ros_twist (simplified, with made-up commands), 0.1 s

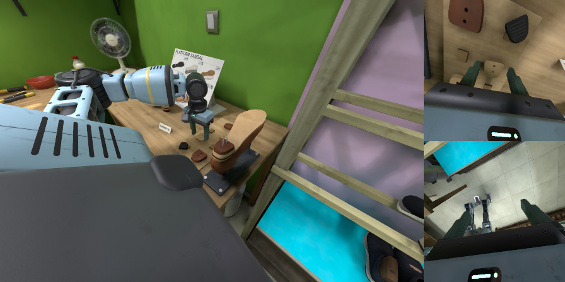R 367 -298 310, 0 0 -100, 0 -100 0, 110. L 406 480 39, 0 0 -100, -32 95 0, 59. Base. Head 55 42. Camera 176 68 425, 43 60 -67, 82 -58 0

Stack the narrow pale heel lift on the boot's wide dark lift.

right_twist: {linear: {x: 0.000, y: 0.000, z: 0.000}, angular: {x: 0.00, y: 0.00, z: 0.00}}
right_gripper: {position: 0.110}
left_twist: {linear: {x: -0.001, y: 0.000, z: -0.024}, angular: {x: 0.00, y: 0.00, z: 0.00}}
left_gripper: {position: 0.059}
cmd_vel: {linear: {x: 0.000, y: 0.000}, angular: {z: 0.00}}
head: {pan: 0.00, tilt: 0.00}
